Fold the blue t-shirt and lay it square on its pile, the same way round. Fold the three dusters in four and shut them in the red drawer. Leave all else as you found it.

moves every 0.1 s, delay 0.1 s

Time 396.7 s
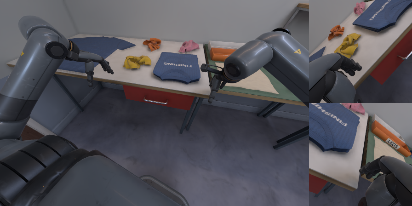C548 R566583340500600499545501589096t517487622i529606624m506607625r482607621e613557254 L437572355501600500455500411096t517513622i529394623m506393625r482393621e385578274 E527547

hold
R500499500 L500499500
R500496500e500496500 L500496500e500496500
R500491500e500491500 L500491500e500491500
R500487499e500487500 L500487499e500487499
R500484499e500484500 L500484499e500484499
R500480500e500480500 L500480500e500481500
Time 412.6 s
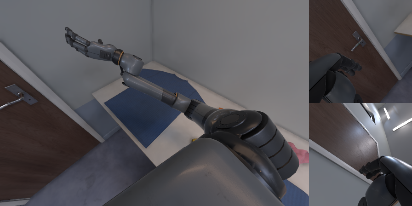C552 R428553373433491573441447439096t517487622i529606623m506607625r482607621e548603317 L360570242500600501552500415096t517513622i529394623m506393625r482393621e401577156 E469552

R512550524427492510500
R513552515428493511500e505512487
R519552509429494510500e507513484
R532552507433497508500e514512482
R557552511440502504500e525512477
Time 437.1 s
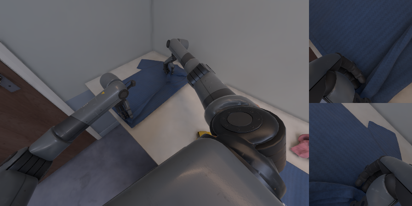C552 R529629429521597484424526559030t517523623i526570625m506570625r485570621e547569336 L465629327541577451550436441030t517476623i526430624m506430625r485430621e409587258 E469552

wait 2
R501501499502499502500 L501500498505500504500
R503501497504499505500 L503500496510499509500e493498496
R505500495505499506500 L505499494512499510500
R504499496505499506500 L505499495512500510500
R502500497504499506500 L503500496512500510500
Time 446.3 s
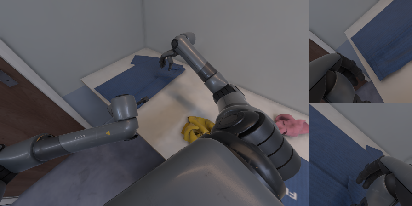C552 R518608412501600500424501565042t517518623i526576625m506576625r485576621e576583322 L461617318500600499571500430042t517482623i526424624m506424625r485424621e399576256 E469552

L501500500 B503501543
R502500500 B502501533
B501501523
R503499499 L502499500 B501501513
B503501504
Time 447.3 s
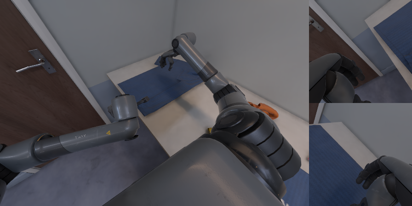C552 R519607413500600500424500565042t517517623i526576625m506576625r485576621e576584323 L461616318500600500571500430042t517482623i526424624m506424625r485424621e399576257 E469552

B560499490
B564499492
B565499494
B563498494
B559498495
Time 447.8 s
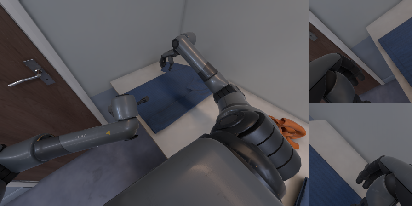C552 R519608412501600500424501565042t517517623i526576625m506576625r485576621e576583322 L461616318500600500571500430042t517482623i526424624m506424625r485424621e399576256 E469552

B552498496
B544498498
B533498499
B522498501
B510498502
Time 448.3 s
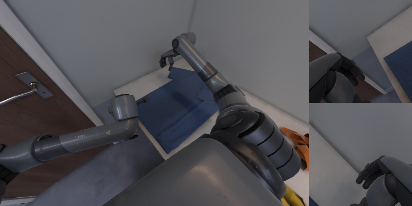C552 R519608412501600499424501565042t517517623i526576625m506576625r485576621e577583321 L461617318501600499571499430042t517482623i526424624m506424625r485424621e400576256 E469552

B506498494
B512498478
R502500500 L501500500 B522498458
R502504504500501500500 B529497445
B532497441
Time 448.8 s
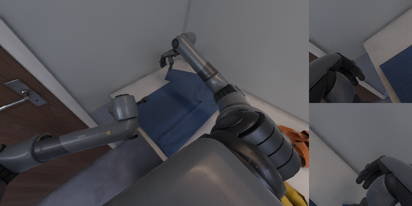C552 R519607413501600500424500565042t517517623i526576625m506576625r485576621e576584323 L461616319500600500571500430042t517482623i526424624m506424625r485424621e399576258 E469552

B531497444
B527497454
B519498468
B509498487
R497499498 L499499498
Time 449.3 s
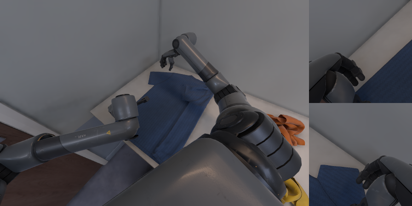C552 R520608412500600500425500566042t517517623i526576625m506576625r485576621e577584321 L461617318500600500571500430042t517482623i526424624m506424625r485424621e399576256 E469552

hold
hold
hold
hold
hold
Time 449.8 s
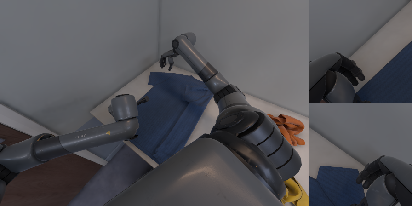C552 R519608412501600500425500566042t517517623i526576625m506576625r485576621e577584322 L461616318500600500571500430042t517482623i526424624m506424625r485424621e399576257 E469552

hold
hold
hold
R481510509500497500500 L492505498500499500500e493493496 B500500500
R462519518500494500500 L484510496500498500500e486487492
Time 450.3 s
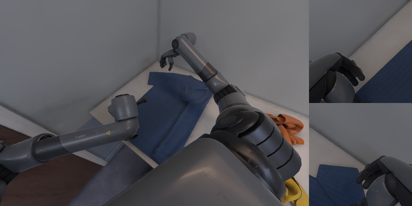C552 R518608413501600500424500565042t517517623i526576625m506576625r485576621e574584323 L461617318500600500571500430042t517482623i526424624m506424625r485424621e398575256 E469552

R456523520500492500500 L481513496500498500500e487491490
R461523517500492500500 L483513496500498500500
R471523513500493501500 L488514496500497500500
R480523510501493501500 L492515497
R488526507 L494517498
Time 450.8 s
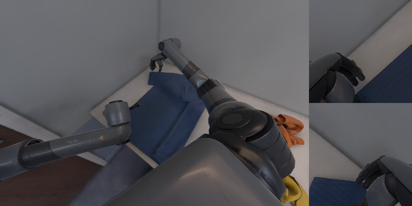C552 R501619421500600499417501556042t517517623i526576625m506576625r485576621e558583330 L453623316500600500574500433042t517482623i526424624m506424625r485424621e394573251 E469552

R492528505 L495520499500499500500
R495526503500500500500 L497520499
R497520501 L499516499
R499513500 L499511499
R500507500 L500507499
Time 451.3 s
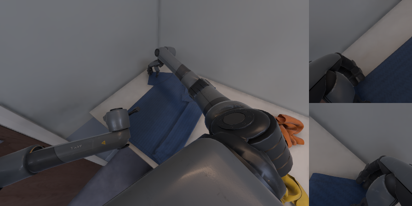C552 R496632424500600500415500552042t517517623i526576625m506576625r485576621e550584330 L451633315500600500575500434042t517482623i526424624m506424625r485424621e393577249 E469552

R500503500 L500504500
R500502500 L500502500e500497502
R500502500 L500501500
R500502500 L500501500
hold
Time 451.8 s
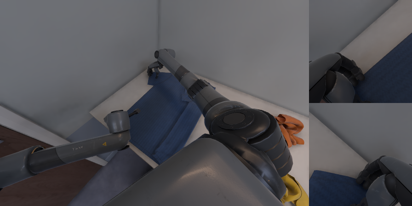C552 R496635424500600500415500552042t517517623i526576625m506576624r485576621e549584331 L451635315500600500575500434042t517482623i526424624m506424625r485424621e393577249 E469552

hold
Ri500500499
hold
Rm500501500
hold
Rt500503500i500498500m500498500r500496500 Lt500497500i500502500m500503500r500504500
R501501499t500505500i500496500m500496500r500495500 Lt500495500i500504500m500505500r500505500
Rm500496500 L501501499
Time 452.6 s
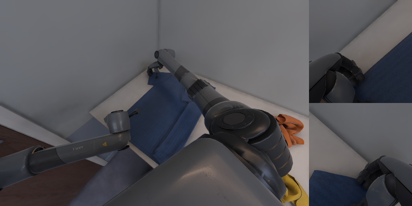C552 R496635424500600500415500552040t517518623i526575624m506575624r485574621e549584331 L451635315500600500575500434039t517481623i526425624m506426625r485426621e393577249 E469552

R502501499t500504500i500497500m500497500 Lt500501500i500501500m500501500
R502501499t501513498i500495500m500497500r500496500 L502501499t501487497i500506499m500504498r500504500
R502501499t502527492i499487497m500493498 L502501499t502473492i499514497m500508497
R502501499t504536485i498480494m500489496r500496500 L502500499t504464486i498520494m500511496r500503500
Rt503527488i499483495m500489497r500495500 L501500499t503473489i499516495m500510498r500504500
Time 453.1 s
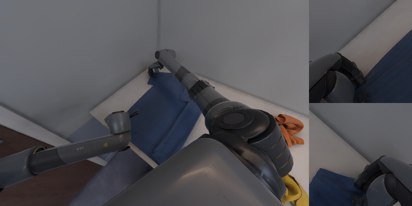C552 R497635423500600500415500552009t518540619i525563622m506567623r486568621e550585330 L451635315500600500575500434008t518460619i525437622m506434622r486432621e394578249 E469552

R502500499t502514494i499489497m500492499r500494500 L501500498t502484493i499512496m500508499r500505500
Rt502513495i499486496m500494500r500495500 L501500498t502486494i499514496m500508499r500506500
R502500499t503514494i499485495m500494499r500495500 L502500498t503485493i499515495m500509498r500505500
R502500499t502511496i499485496r500495500 Lt502487495i499514496r500505500
R502500499t502513494i499484494m500494498 L502501498t502485493i499515495m500509497
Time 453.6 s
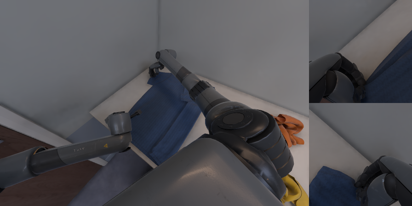C552 R498635423500600500415500552000t518549617i525561623m506558622r486560621e552585330 L452635314500600500575500434000t518453618i525439623m506439623r486439621e394578249 E469552

R502500498t503517492i498481493m500493498r500497499 L502501498t503482491i499518494m500510497r500503499
R502501498t503518490i498480492m500492497r500497499 L502501498t503480489i498519492m500511496r500503499
R502501499t503519490i498479492 L502501498t503479489m500511496r500503500
R502501499m500492497r500498500 L502501498i498519492m500511496
Rt503520489
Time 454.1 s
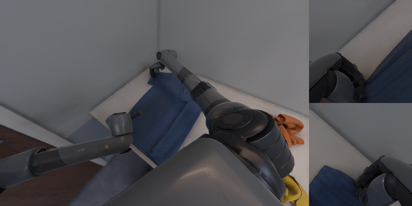C552 R499635422500600500415500552000t518549618i525561624m506556623r487555621e553586329 L453635313500600500575500434000t518453619i525440624m506441624r487444621e394578249 E469552

R501501500i498478491m500492497r500498500 Lt504478488i498520491m500511495r500501500
Rt503521489 Li498521491m500511495r500502500
hold
Ri498477490m500491496r500499500 Lm500512495
Rt504521488
Rr500499500 Lt504477487
Rt504522488
Lr500501500
Li498521491
Rm500490496r500499500 L500502500
Rt504522487i498476490
Li498522491m500512495
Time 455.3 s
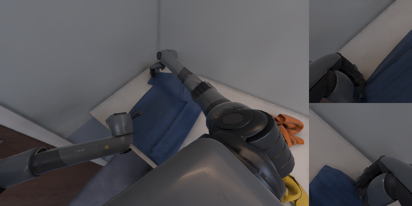C552 R499635422500600500415500552000t518549619i525560625m506556624r487552621e554586329 L453635313500600500575500434000t518452619i525440624m506442624r487447621e394578249 E469552

Rm500490495
Rr500499500
Rm500490495 Lt505476487r500501500
Ri498476489 Lm500512494
Li498520491
Lt506476486i498521491m500513494r500501500
hold
Lt506475486i498521490m500514494r500501500
hold
